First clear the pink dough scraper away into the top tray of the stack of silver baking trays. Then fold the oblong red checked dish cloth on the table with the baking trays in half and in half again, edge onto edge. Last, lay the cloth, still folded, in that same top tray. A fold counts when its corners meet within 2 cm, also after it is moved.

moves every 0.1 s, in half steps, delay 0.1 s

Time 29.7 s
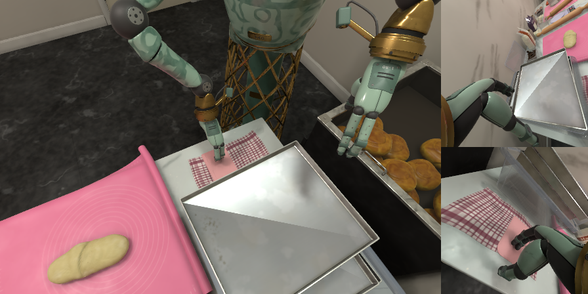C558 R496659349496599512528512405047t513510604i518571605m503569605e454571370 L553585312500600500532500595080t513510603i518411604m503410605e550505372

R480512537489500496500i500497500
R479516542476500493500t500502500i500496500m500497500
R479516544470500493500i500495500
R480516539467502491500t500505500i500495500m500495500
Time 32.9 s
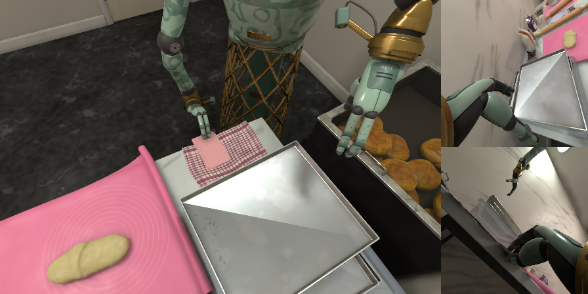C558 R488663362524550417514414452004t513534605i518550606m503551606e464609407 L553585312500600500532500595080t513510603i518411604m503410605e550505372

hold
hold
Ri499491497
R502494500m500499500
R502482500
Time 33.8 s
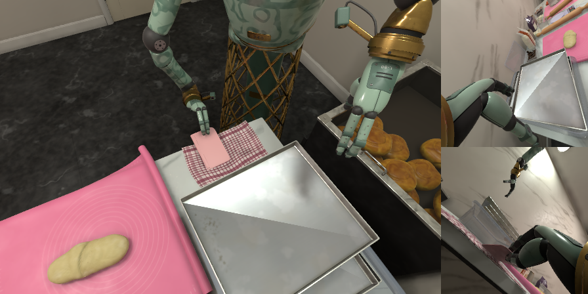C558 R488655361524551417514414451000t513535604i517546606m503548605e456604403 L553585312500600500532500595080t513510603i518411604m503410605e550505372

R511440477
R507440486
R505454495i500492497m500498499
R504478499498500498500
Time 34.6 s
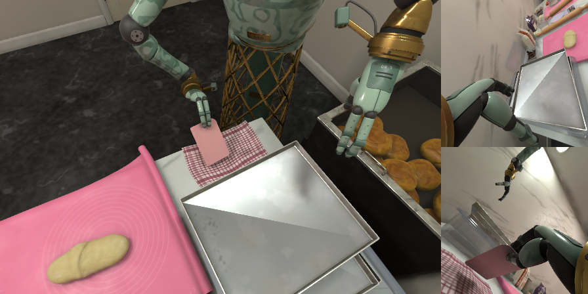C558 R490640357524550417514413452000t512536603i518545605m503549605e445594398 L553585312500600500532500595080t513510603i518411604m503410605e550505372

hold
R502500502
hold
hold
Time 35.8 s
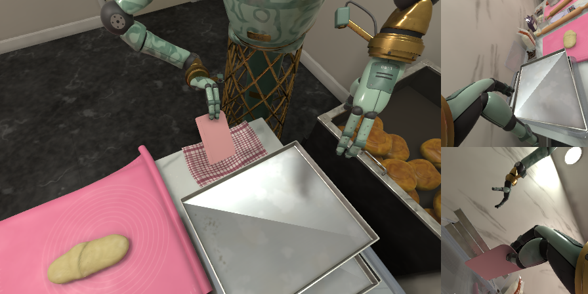C558 R496617346517548414526414457000t512536603i518545605m503549604e440583392 L553585312500600500532500595080t513510603i518411604m503410605e550505372

R538418452491500514500
R547428444493500514500
R555442436501500506500
R562458432513502493500
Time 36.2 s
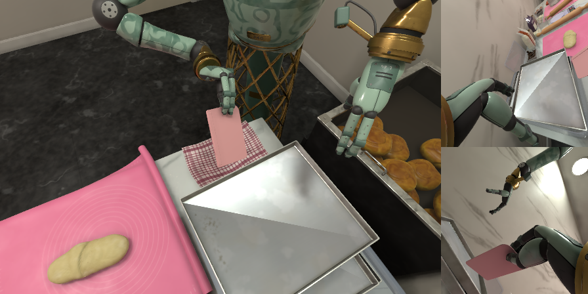C558 R505600334512545412535415461000t512536603i518545605m503549604e441575384 L553585312500600500532500595080t513510603i518411604m503410605e550505372

R570476429518502488500
R572488428518502488500e560496449
R572494428516502488500e565498454
R572496428516500488500e569496460
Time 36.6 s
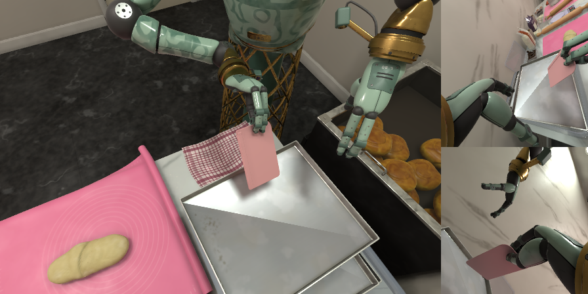C558 R520595318515555418528418450000t512536603i518545605m503549604e452572371 L553585312500600500532500595080t513510603i518411604m503410605e550505372

R571496426518500488500e570496465
R569498427518502488500e573498471
R563512436518502490500
R552530451516502490500
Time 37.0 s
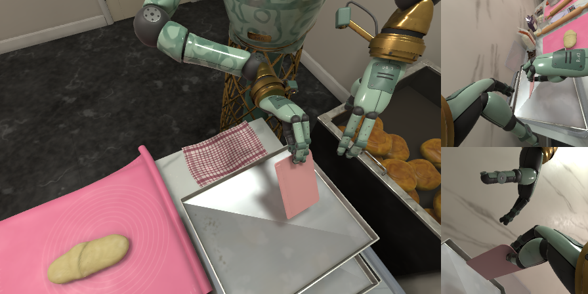C558 R536595302519564426522423439000t512536603i518545605m503549604e468571364 L553585312500600500532500595080t513510603i518411604m503410605e550505372

R527552482513502495500
R502568510510500500500
R489570525508500500500
R488564529509500502500
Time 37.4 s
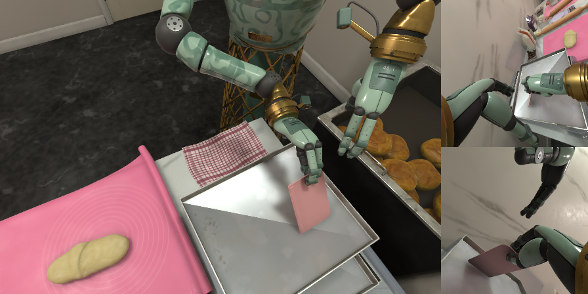C558 R541607300520571432520429432000t512536603i518545605m503548604e477574363 L553585312500600500532500595080t513510603i518411604m503410605e550505372

R491558525509500504500e503530512
R494554520509502502500e503530514
R495548513509502502500
R496538511507500503500m500499500
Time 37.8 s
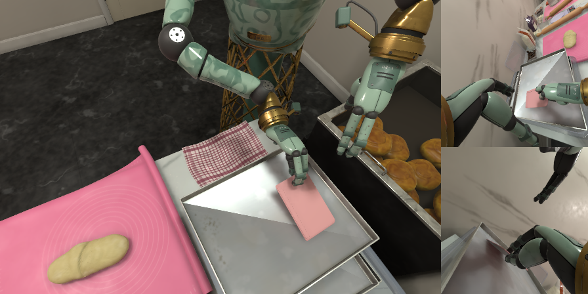C558 R539620304518575436521434428001t512533604i518545605m503548604e477581365 L553585312500600500532500595080t513510603i518411604m503410605e550505372

R497522507
hold
Rt502514496i499493498m500500501
hold
Rt501511497i500495498
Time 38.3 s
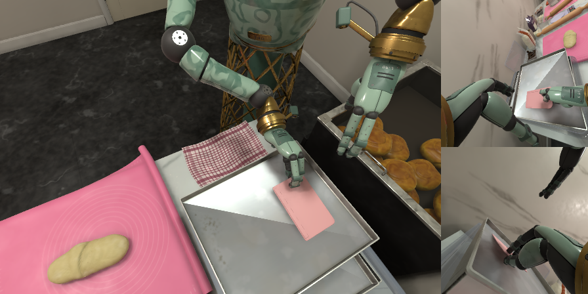C558 R539623305518576437521435427005t512530605i517546606m503549604e477583366 L553585312500600500532500595080t513510603i518411604m503410605e550505372

R498498500506500501500t500503499i500498499m500499500
R498498502511500502500t500499500i500499500m500499499
R499498504511500504500t500499500i500501500m500501499
R498498509509500504500t500501500i500499500m500499499
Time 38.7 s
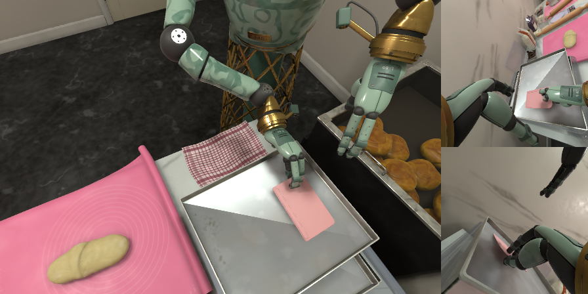C558 R539623305517579441522438424007t512529606i518547606m503549604e477582366 L553585312500600500532500595080t513510603i518411604m503410605e550505372

R496496509511500504500t500499500i500500499m500501500
R496496509513500503500t500497499i500502499m500503500
R496496511513500503500t501489499i500512499m500511501
R496496511513500503500t501496499i500507499m500503501
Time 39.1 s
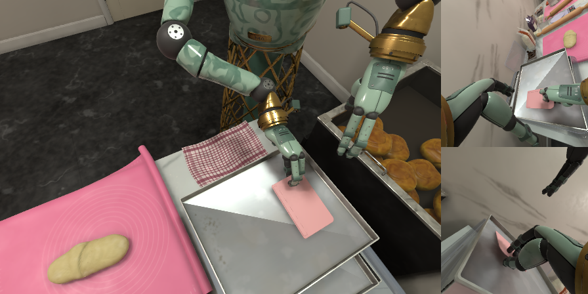C558 R538623307515584448524446419011t512526605i518549606m503551604e476579365 L553585312500600500532500595080t513510603i518411604m503410605e550505372

R496494511513500503500t501492499i500511499m500509501
R496494511513500503500t500496499i500503500m500504500
R497490507513500503500t500494499i500506500m500507500
R499484504511500504500t500499500i500501500m501501500
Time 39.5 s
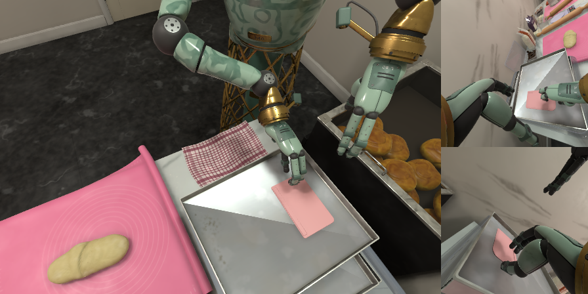C558 R538622309512590458525456414030t513518604i518560605m503560605e475574363 L553585312500600500532500595080t513510603i518411604m503410605e550505372

R501472504507500503500i500501500
R495460505e487480497
R475456514502500498500
R451460526503500495500
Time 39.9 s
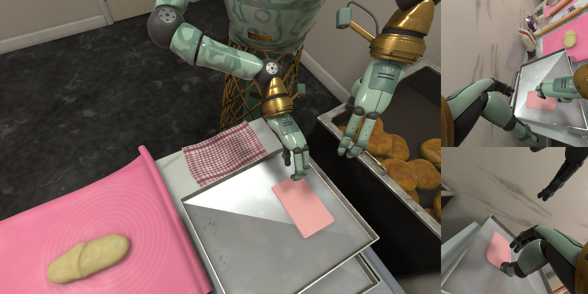C558 R537615310512591461526459412030t513518604i518561605m504560605e474570362 L553585312500600500532500595080t513510603i518411604m503410605e550505372

R427486537505500493500
R416510544506500492500
R444514531 Le535490490
R480506513 Le571480488
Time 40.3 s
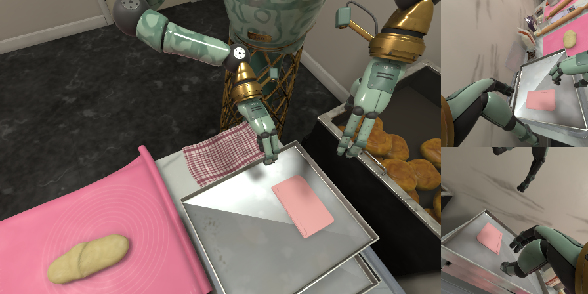C558 R522613317516592464524461411030t513518604i518561605m504560605e458567366 L553585312500600500532500595080t513510603i518411604m503410605e550505372

Le587482486
Le582492483
Le564498483
Le540502487
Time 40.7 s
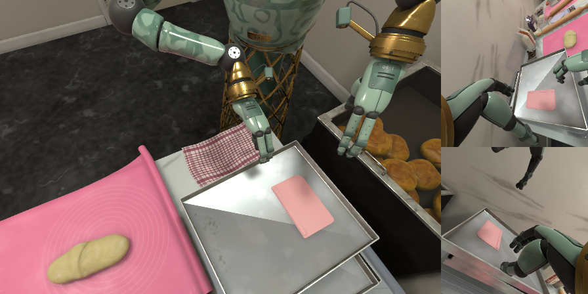C558 R521614318516592465524462411030t513518604i518561605m504560605e456567367 L553585312500600500532500595080t513510603i518411604m503410605e567501371

Le520504489
hold
Le508502492
hold
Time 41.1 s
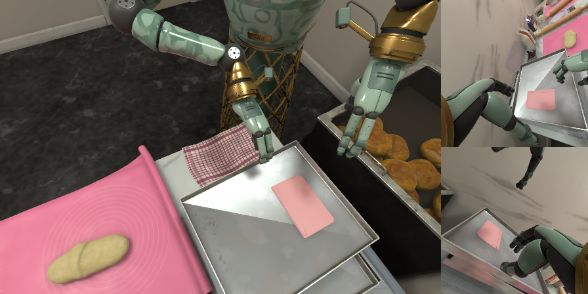C558 R521614318516592465524462411030t513518604i518561605m504560605e456567368 L553585312500600500532500595080t513510603i518411604m503410605e573501370

hold
hold
Le504502491
hold
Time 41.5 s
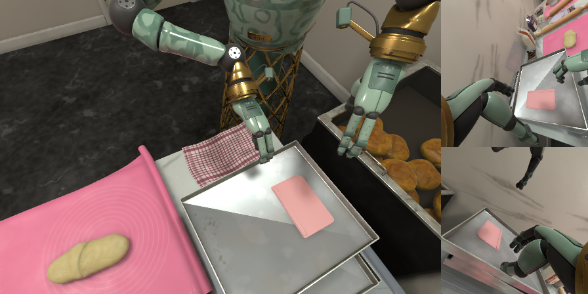C558 R521614318516592465524462411030t513518604i518561605m504560605e456567367 L553585312500600500532500595080t513510603i518411604m503410605e573501370

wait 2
Le504502491
Le504502491
Le504502491
Le506502490
R478508513502500498500 L492504510500498500500t500492501i500508501m500508500e496500491
R440522532505502493500e442514542 L480512521502494500500t500488501i500512501m500512500e478500493
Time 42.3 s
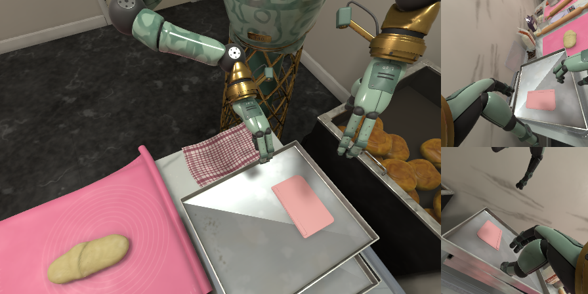C558 R521614318516592465524462411030t513518604i518561605m504560605e456567367 L553585312500600501532500595080t513510603i518411604m503411605e574501370

R414534544509500496500e426510560 L461524538505488497500t500488501i500513501m500512500e450502497
R408542548513496503500e433494558 L441538555509480496500t500488500i500511500m500512500
R414550544519492510500e450484549 L428552572513472495500t500488500i500511500m500512500
R419556541524490515500e465476535 L430552571513472495500t500488500i500510500m500512500
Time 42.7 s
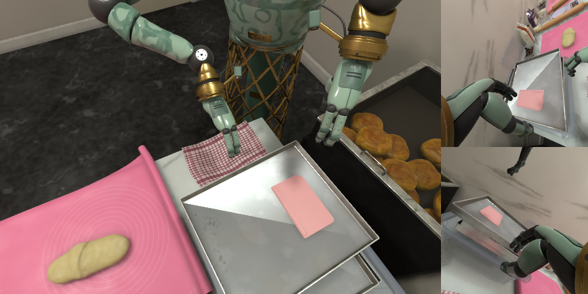C558 R503622327517595472525469408030t513518604i518561605m504560605e443568378 L544591321501600505522494597056t513495605i518427606m504426605e564501371

R441544530520492514500e478480521 L450538550510480498500t500489500i500510500m500511500
R475520514510496508500 L479518525t500491499i500505499m500503499e466514506
Lt500500499i500503500m500503500e504500489
R508500500 Lt500498500i500503500e514498482
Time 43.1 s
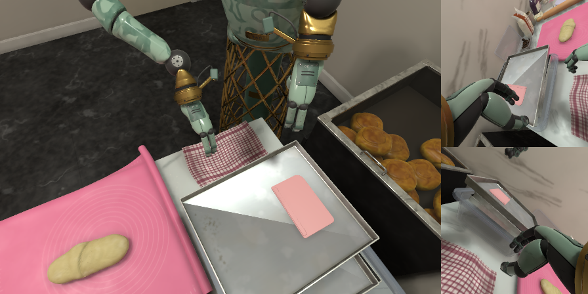C558 R492629332511598484531481407030t513518604i518561605m504560605e437565384 L535597330503599511511489599033t513483604i518438605m504437605e547505376

R504500501 Lt501486497i500512498m500507499e514500482
Lt500498500i500501500m500502500e519498477
L498500502t500492499i500505499m500504499e533498466
Lt499506502i500495501m500498501e550500451
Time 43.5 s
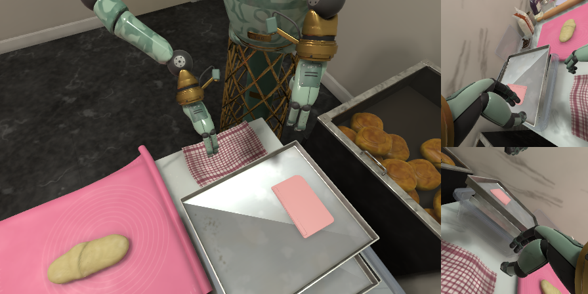C558 R493629332511598484531481407030t513518604i518561605m504560605e437565384 L535597329502599511511489599022t513477603i518443605m504441605e552504372

Lt500505501e563506442
Le568514437
Li500498500e567524435
L503502503t500501500e565534436
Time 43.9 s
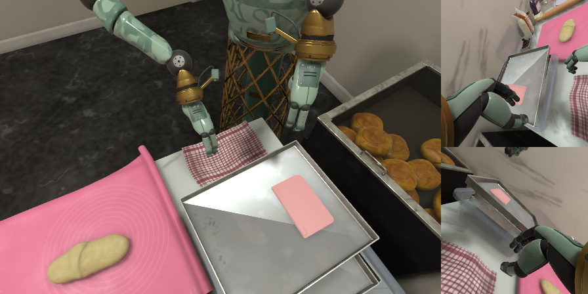C558 R493629332511598484531481407030t513518604i518561605m504560605e437565384 L535597329502599511511489599029t513482605i518440605m504439606e565505361

Le562544439
Le556552442
Le549556448
Le544562451
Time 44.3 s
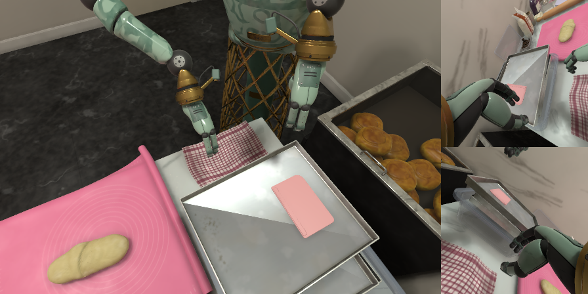C558 R493629332511598484531481407030t513518604i518561605m504560605e437565384 L535597329502599511511489599030t513482605i518439605m504439606e579514349

Le539566456
R499502504500500502500 L499502504500498500500e524564462
R473526516510496508500 L473520527506490499500e465544465
R445552529520490514500 L445540554510480498500e401524470
